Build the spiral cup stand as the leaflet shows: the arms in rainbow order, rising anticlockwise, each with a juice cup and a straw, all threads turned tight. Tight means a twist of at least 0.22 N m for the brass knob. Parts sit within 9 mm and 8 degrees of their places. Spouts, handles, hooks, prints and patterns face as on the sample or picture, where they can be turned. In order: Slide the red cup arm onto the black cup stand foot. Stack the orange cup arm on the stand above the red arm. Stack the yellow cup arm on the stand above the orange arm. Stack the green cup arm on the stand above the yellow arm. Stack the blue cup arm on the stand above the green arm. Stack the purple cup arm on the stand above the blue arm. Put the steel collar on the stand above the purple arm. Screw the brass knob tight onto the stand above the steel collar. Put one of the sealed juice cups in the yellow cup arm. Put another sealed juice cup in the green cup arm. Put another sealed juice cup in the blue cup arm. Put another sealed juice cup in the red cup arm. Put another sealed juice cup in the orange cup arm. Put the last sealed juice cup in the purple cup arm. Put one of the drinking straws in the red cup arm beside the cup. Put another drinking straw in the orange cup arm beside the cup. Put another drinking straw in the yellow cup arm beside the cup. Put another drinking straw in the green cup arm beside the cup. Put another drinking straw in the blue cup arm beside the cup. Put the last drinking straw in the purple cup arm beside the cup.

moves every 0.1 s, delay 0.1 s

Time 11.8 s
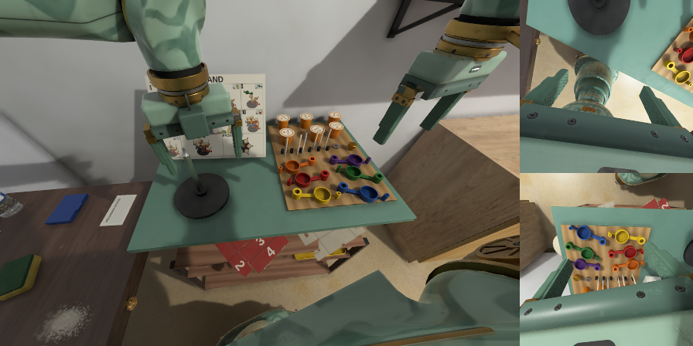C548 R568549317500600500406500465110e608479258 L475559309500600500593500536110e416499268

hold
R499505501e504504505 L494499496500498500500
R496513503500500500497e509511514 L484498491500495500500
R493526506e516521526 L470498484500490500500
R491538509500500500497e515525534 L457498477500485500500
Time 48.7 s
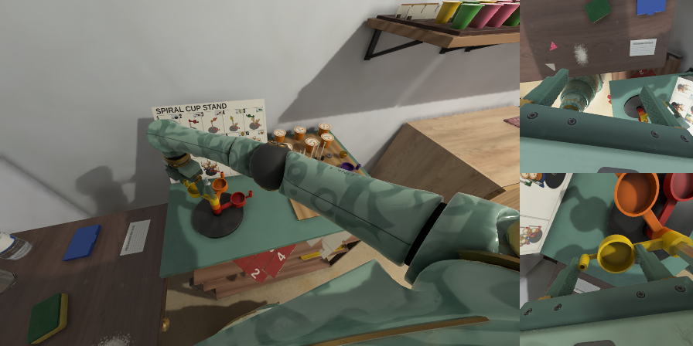C548 R444620341501600500584499446083e507560308 L382561268500600500511500599110e366531203

hold
hold
hold
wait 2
R500487499
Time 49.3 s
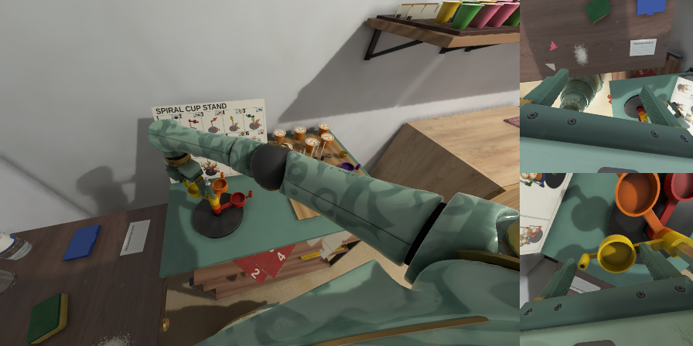C548 R443620341500600500584500446096e508560308 L382561268500600500511500599110e366531203

R501473500
R507457503
R516451508500499499500
R533464516500498499500
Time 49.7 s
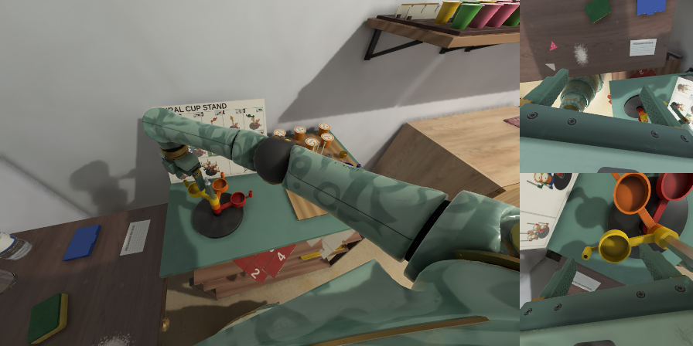C548 R444610342500600500584500446096e510557311 L382561268500600500511500599110e366531203

R548483523499497500500
R558500527499496500500
R561507526499495500500
R562510524499495499500
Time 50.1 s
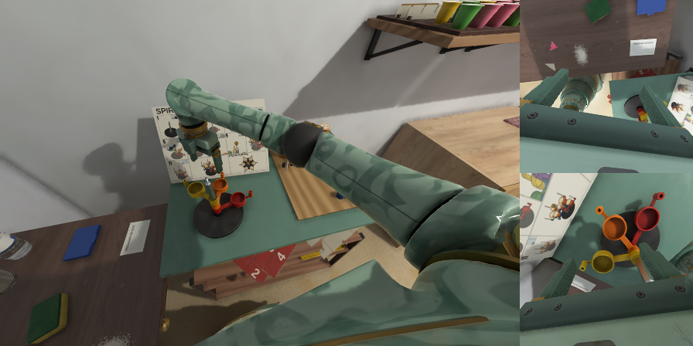C548 R462601350500600500586500449096e527558321 L382561268500600500511500599110e366531203

R562511522500496499500
R563512520500496500500
R563511518500496500500
R564511516499496499500
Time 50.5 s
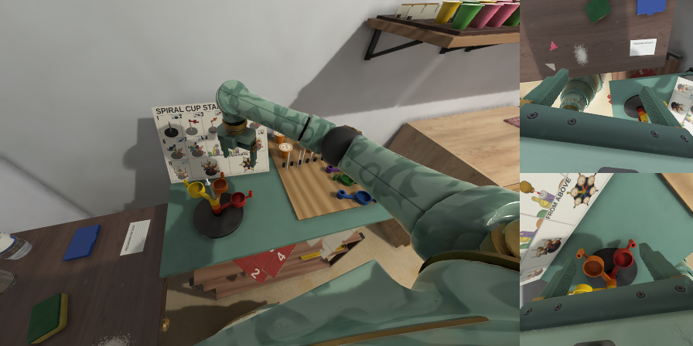C548 R487605359500600500589501455096e550563325 L382561268500600500511500599110e366531203

R563511514499495499500
R563511512500495500500
R564511510500496500503
R565511508500496500500
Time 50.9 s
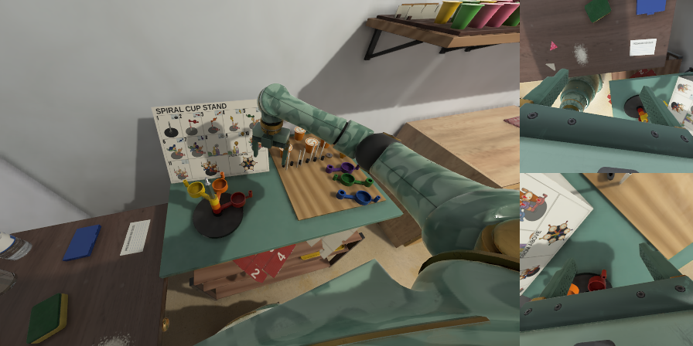C548 R514610365500600500592500461096e571567323 L382561268500600500511500599110e366531203

R565510507500496500500
R564510505500496499500
R565511502500496499500
R565511500500496500500
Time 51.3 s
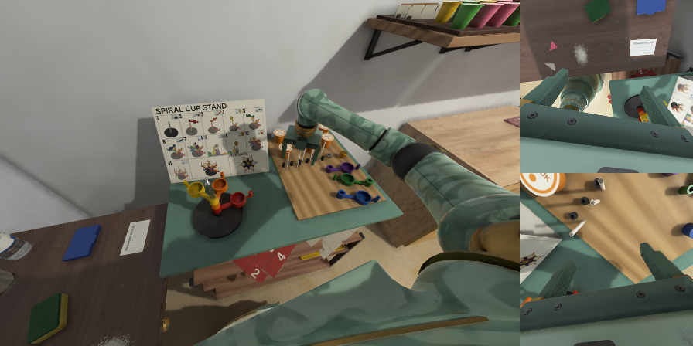C548 R541614368500600500594500467099e590568316 L382561268500600500511500599110e366531203

R565510498500496500500e536498476
R565510497500495500500
R563511495500495500500
R557514494500496499500
